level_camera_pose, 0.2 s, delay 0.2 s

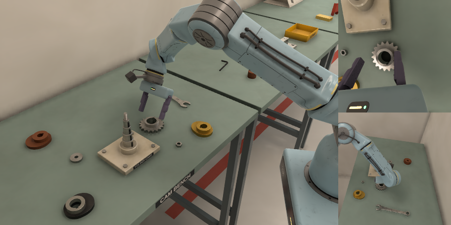R -83 580 844, -31 82 -47, -83 0 56, 68. Camera 639, 0 58 82, 100 0 0
R479645461469582453417500556068

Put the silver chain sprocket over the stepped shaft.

R481651461469582453417501556055
